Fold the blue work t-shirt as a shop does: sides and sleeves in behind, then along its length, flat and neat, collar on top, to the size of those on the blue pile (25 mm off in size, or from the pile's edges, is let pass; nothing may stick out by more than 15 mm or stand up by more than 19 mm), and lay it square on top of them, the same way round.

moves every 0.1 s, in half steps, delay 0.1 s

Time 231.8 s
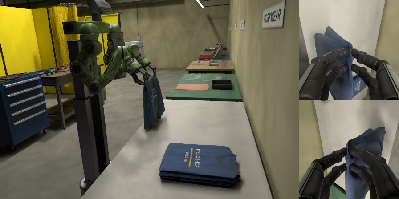C517 R488581619557581484423559523000t518491648i518508647m482508646r482491647e402588634 L503581671556581484578441478001t518510646i518492646m482492646r482510647e431581726

R510510498 L510510498
R515514495500500502500 L516514497
R519518494 L520516496
R523522493 L523522493
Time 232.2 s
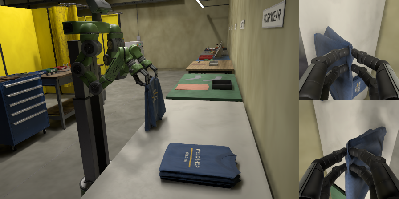C517 R491584618556581484422558523000t518491648i518508647m482508646r482491647e403589633 L506584670556581484578442478001t518510646i518492646m482492646r482510647e432582725

R525524492500500500500 L527526492500500502500
R529528492 L529530492
R533532491500500502500 L531532491
R535536490 L535534490500500502500
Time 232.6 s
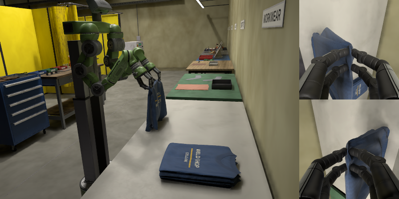C517 R497590616555582484421557523000t518491648i518508647m482508646r482491647e407591633 L512590668555582484579443477001t518510646i518492646m482492646r482510647e434584723

R537536490500500502500 L537536490
R539540489500500502500 L539540489500500502500
R541542489501500504500 L541544489500502502500
R543544489501500504500 L543546489501502504500
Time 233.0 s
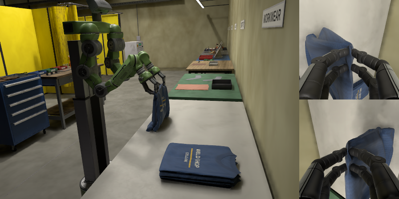C517 R505599614553583484420555523000t518491648i518508647m482508646r482491647e412594632 L521598666553583485580445477001t518510646i518492646m482492646r482510647e438586720

R545546488501500504500 L545546488501500504500
R546548488 L546548488501500504500
R546550488500500502500 L546548488501500504500
R548550485501500504500 L548550487501500504500
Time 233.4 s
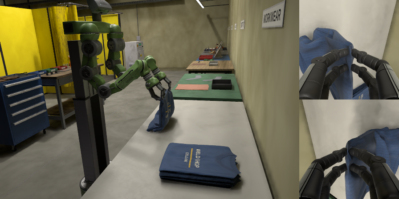C517 R516609611550585485418553524000t518491648i518508647m482508646r482491647e418595631 L531609663550585486582448476001t518510646i518492646m482491646r482510647e444588716

R548550485503500503500 L548552485
R548552485502500502500 L548552485500500502500
R548552487500500502500 L548552487500500502500
R548552487500500502500 L548552487500500502500
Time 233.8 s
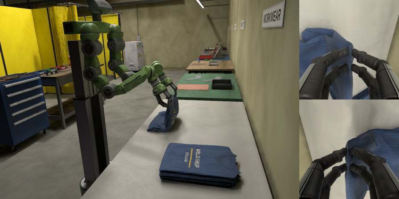C517 R526621608548587486417550525000t518491648i518508647m482508646r482491647e425596629 L542620660548587487583451476001t518510646i518492646m482491646r482510647e451589712

R548550487500500502500 L548552487500500502500
R546550488500500502500 L546550488500500502500
R546550488500500502500 L544550486
R545548488500500502500 L544548486498500502500
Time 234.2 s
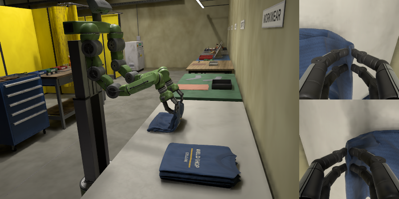C517 R537632605545588487415547525000t518491648i518508647m482508646r482491647e434595628 L552632657546588487585453475001t518510646i518492646m482491647r482510647e459588708

R540546487 L543546489
R538544488500500500500 L539542489500502502500
R537542490500500502500 L535542490
R533538491 L533538491500500500500
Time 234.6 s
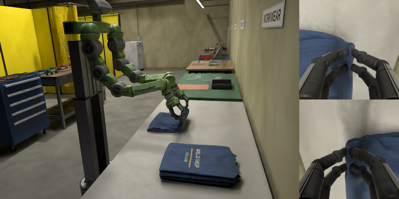C517 R546642602544589487415546525000t518491648i518508647m482508646r482491647e442593626 L561642654544589487585455475001t518510646i518492646m482491647r482510647e467586704

R529536492 L529536494
R525532494500500500500 L527532494500500500500
R523528495 L523530495500500502500
R520524496 L519526494
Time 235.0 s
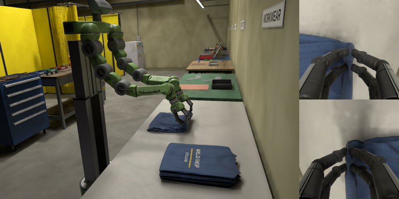C517 R553650600543589487414545525000t518491648i518508647m482508646r482491647e449589624 L568650652543589488586455475001t518510646i518492646m482491647r482510647e475582700

R515522495500500500500 L515522495
R513518495 L512516497
R510512498 L510512498
R506506499500500500500 L504508499
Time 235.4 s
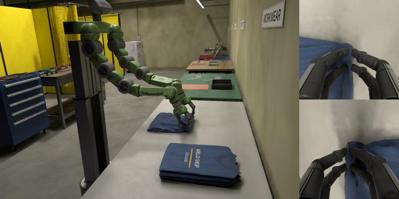C517 R557655599543590488414544525000t518491648i518508647m482508646r482491647e454586623 L572655651542590488586456475001t518510646i518492646m482491647r482510647e480578698

R502504502 L502504502
hold
hold
hold
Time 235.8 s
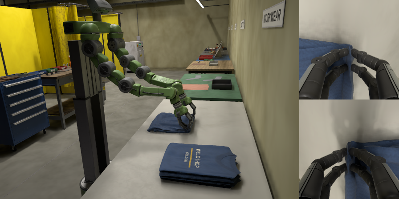C517 R558656599542590488414544525000t518491648i518508647m482508646r482491647e456585622 L573656651543590488586456475001t518510646i518492646m482491646r482510647e482577697

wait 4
Rt500525485i500466478m500470481r500533479 Lt500480488i500531480m500532480r500468480
Rt500511493i500483490m500486492r500516490 Lt500492495i500515491m500516491r500483491
Rt500492498i500507498m500507499r500494498 Lt500509500i500492499m500493499r500505499
Rt500484499i500518500m500517501r500484500 Lt500515501i500482501m500483500r500515500
Rt500482500i500521500m500519501r500482500 Lt500517501i500480501m500481500r500517500
Rt500488500i500516501r500485501 Lt500510501m500485501
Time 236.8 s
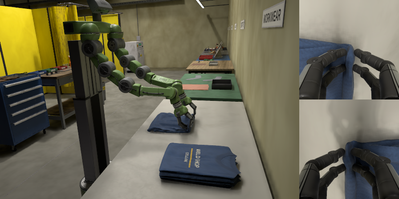C517 R558656599542590488414544525019t518481646i518516646m482517646r482483646e456585622 L573656651543590488586456475021t518520646i518483646m482483646r482518646e482577697

Rt500496500i500506500m500505500r500494500 Lt500503500i500494500m500494500r500505500
Rt500501500r500499500 Li500499500
Rr500502500 L497498503t500499500r500499500
Lm500500501
hold
Lm500500501
hold
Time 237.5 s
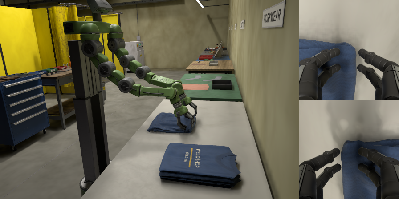C517 R558656599542590488414544525035t518475646i518526646m482526646r482475646e456585622 L573656651543590488586456475035t518526646i518475646m482475647r482526646e482577697

hold
R497496503 L497496503
R497494503 L497492503500500502500
R497488503 L497488503
R496482501500500502500 L494480501
R496476501 L493472504500502502500
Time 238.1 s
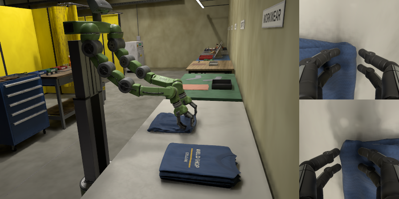C517 R557654599542590488414544525035t518475646i518526646m482526646r482475646e456585622 L573654651542590488587457475035t518526646i518475646m482474647r482526646e482576697

R496472501500498502500 L493464504
R495468503501498504500 L495462503501500504500
R492464502501500504500 L491462504501500506500
R490464502501500504500 L491464506501500506500
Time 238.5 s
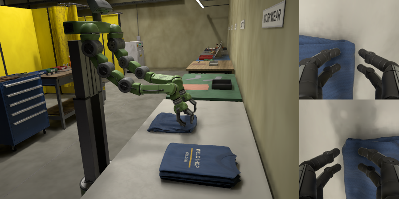C517 R557649599540591489413542525035t518475646i518526646m482526646r482475646e456585622 L572647651540591488587459474035t518526646i518474646m482474647r482526646e481577698

R488468503501500506500 L488470509503498505500
R487468505501502506500 L486470511503498505500
R482472504502504508500 L485470516502496508500
R479470505504504507500 L487470523500494508500
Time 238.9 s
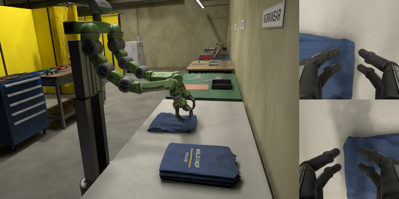C517 R554642600537592489411538526035t518475646i518526646m482526646r482475646e455584623 L569641653536593490589463474035t518526646i518474646m482474647r482526646e480577698

R477470505504506507500 L486472530500494510500
R473472506504508507500 L487472536500492510500
R469472507504510509500 L487474542500490510500
R466474505506512509500 L486476546500488510500
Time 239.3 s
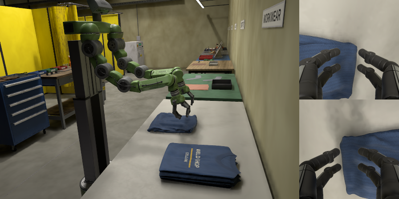C517 R549637600531594490411533532035t518475646i518526646m482526646r482475646e454584623 L567635660530595491593469479035t518526646i518474646m482474647r482526646e479576701

R462476506506514509500 L485478552501486512500
R461478507506516511500 L486482556501484512500
R459480509506516511500 L486482558500482510500
R459484509506518511500 L485486561500482510500
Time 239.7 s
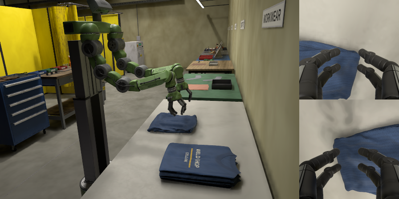C517 R541632602524597492413525542035t518475646i518526646m482526646r482475646e452584623 L564631671523597494597476490035t518526646i518474646m482474647r482526646e479576706

R459486507506518511500 L487488560500484510500
R461488507506518509500 L489490560500484510500
R462490504506516509500 L488492558500484510500
R462496504506516509500 L489492554500484510500
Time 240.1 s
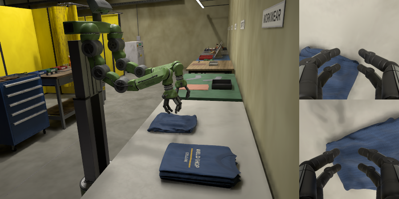C517 R533629603517598493418518554035t518475646i518526646m482526646r482475646e449585624 L561629683517598496599483502035t518526646i518474646m482474647r482526646e478577711

R466496505506514507500 L488496548500486508500
R470496504506512507500 L491498543499488506500
R476496503505510505500 L491498535499490506500
R482498502503508503500 L493498526499492506500
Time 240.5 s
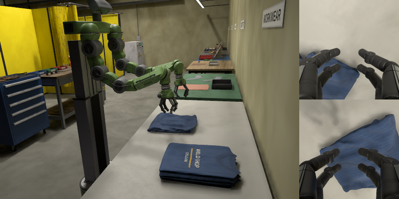C517 R526628604511599496423511563035t518475646i518526646m482526646r482475646e446586624 L559629693512599497599489512035t518526646i518474646m482474647r482526646e478577715

R486500501501506504500 L496498517
R490500502 L496498511500498502500
hold
hold
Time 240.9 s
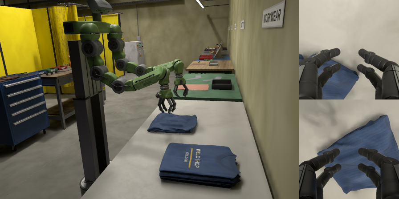C517 R524629605509599497425509566035t518475646i518526646m482526646r482475646e445586624 L559629696509600497599491515035t518526646i518474646m482474647r482526646e478576717

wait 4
L498500498
hold
L498498500
hold
L498498500
L495498495
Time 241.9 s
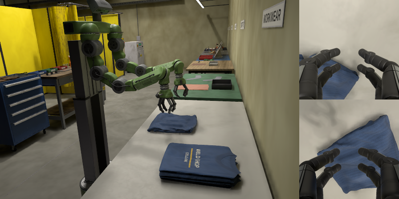C517 R524629605509600497425509565035t518475646i518526646m482526646r482475646e445586624 L559629696509600497599491515035t518526646i518474646m482474647r482526646e478576716

R498498500500498500500 L493498487502502500500
R500500500500494500500 L487500476502508500500
R502502500500490502500 L482502465500512500500
R502508500500488502500 L477504452500514502500
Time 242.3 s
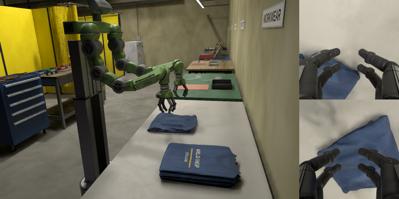C517 R524629605509600497424509564035t518475646i518526646m482526646r482475646e445586624 L558629694509600498599491512035t518526646i518474646m482474647r482526646e478576715

R502512500500486502500 L473506444502516502500
R502518500501484504500 L470512439503518503500
R502520500501484504500 L469518435503520503500
R502528502500482502500 L471522435503520503500
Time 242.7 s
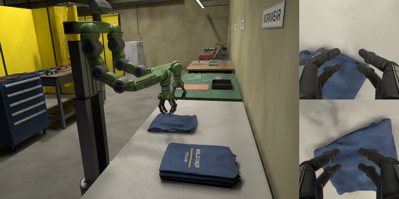C517 R525632605507600498417507556035t518475646i518526646m482526646r482475646e447585623 L552631682507600498600493501035t518526646i518474646m482474647r482526646e476577711

R502534502498482502500 L470528439501520504500
R502538500499482504500 L473532444501518504500
R502540500501482504500 L479534449500516502500
R502546500500484502500 L480544457500514502500
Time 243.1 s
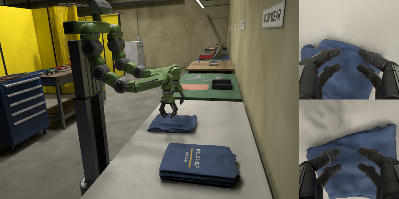C517 R526639605504600499411504545035t518475646i518526646m482526646r482475646e448585623 L547637669504600499599496486035t518526646i518474646m482474647r482526646e475577705

R500550500500484502500 L484552463500514502500
R498552502500486502500 L485560470501512504500
R500552502500488502500 L489562476500508502500
R500548502500490502500 L492556481498506502500
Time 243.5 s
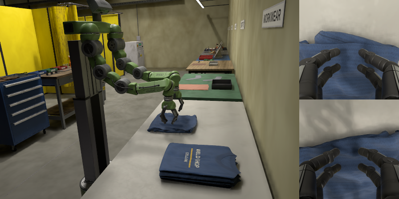C517 R526649604502600500406502534035t518475646i518526646m482526646r482475646e450586622 L544648661502600500597498476035t518526646i518474646m482474647r482526646e476578700

R498540500500492500500 L493548487498506500500
R498528500500496500500 L494532493
R498516500500498500500 L495520497500502500500
R498504502 L498508500
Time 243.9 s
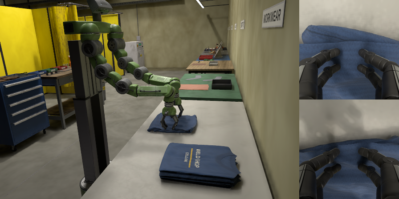C517 R527659604500600500404500529035t518475646i518526646m482526646r482475646e451586622 L542658657500600500596500473035t518526646i518474646m482474647r482526646e478578698

R497502503
hold
hold
R498498500
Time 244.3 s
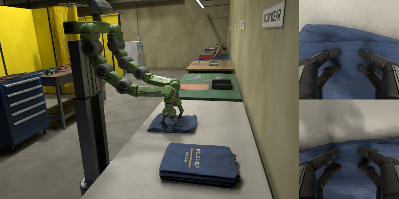C517 R527660604500600500404500528035t518475646i518526646m482526646r482475646e452586622 L542660657500600500596500472035t518526646i518474646m482474647r482526646e478578697

hold
R498500500 L498502500
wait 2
R498500502 L497500503m500500499
R498502502 L497502503
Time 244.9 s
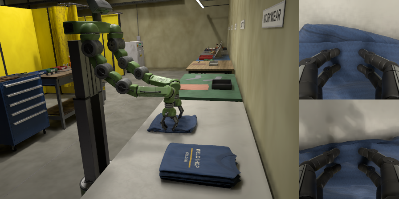C517 R527660604500600500404500528035t518475646i518526646m482526646r482475646e452586622 L542660657500600500596500472035t518526646i518474646m482474647r482526646e479578697

hold
R498500500 L498502500i500500501
R498500500 Lr500500501
Rm500499501 L497502503
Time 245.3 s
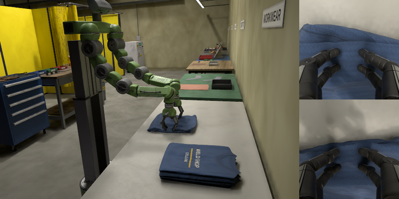C517 R527660604500600500404500528035t518475646i518526646m482526646r482475646e452586622 L542660657500600500596500472035t518525646i518474647m482474646r482526646e479578697

R496502501i500499501 L495502503
R493502504r500499501 L493502504
R487500505 L487504505m500500501
R481500506 L481504506r500499500
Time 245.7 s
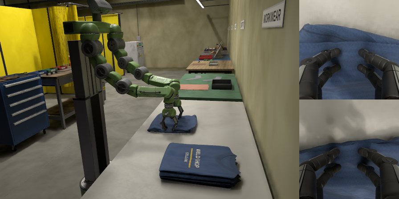C517 R526660605501600500404500528034t518475646i518524647m482525647r482474647e451587622 L542660657501600500596499472034t518526646i518475647m482475646r482526647e478578697

R475502508i500501500 L473502508t501500501
R469504509i500502500r500501500 L468502511
R463502510m500502500 L462504512i500498500
R460502513 L458504513
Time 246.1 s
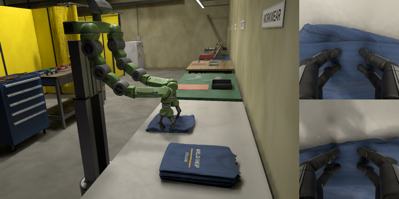C517 R521661606501600500404501528034t518475646i518524647m482524647r482473647e447590623 L537660659501600500596499472034t519526647i518475647m482476647r482526647e474582700

R456504514i500502500r500502499 L454504514t500499500m500498501r500499499
R452504515i500502500m500502500 L452506515
R450502513 L450506515t499499499
R448502514i500503501 L449504517
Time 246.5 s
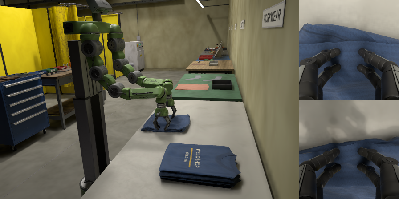C517 R513661609501600500404501528034t518475646i518525646m482525646r482475646e438594625 L528661661501600500596499472034t519525647i518475646m482475647r482526646e465587704

R448504515m500502501 L447504518m500498500r500499500
R448504515m500502501 L446506516i500498500
R448504515 L448506515m500497500
R450504515 L449504517
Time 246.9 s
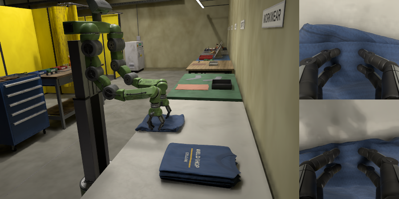C517 R502661611501600500404501528035t518475646i518525647m482525647r482475646e428597628 L518661664501600500596499472034t518525646i518475646m482475646r482525646e456591709

R452504515m500502500 L450504515t500501500i500498501
R456504514 L456504514
R459504511 L460506513
R463504510t500499501r500500501 L464504512
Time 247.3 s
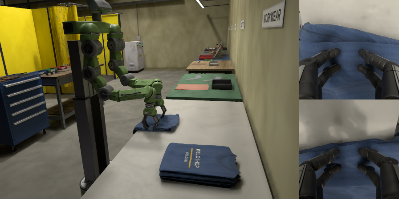C517 R494661614501600500404501528035t518475646i518525647m482525646r482475646e419599630 L509661667501600500596499472035t518526646i518474646m482474646r482525646e448594713

R469504509 L469504509
R475504508m500502501r500499501 L475506508r500500501
R481504506 L481506506
R487504505 L487506505
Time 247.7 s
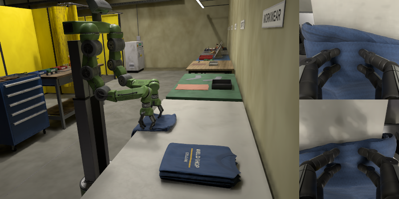C517 R488661616501600500404501528035t518474647i518525647m482525646r482474647e413600631 L504661668501600500596499472035t518526646i518475647m482474646r482526647e444595716

L491506504t501499501r500499500
Rm500503501 Lm500498501
R496504501
Rt500500499r500500499
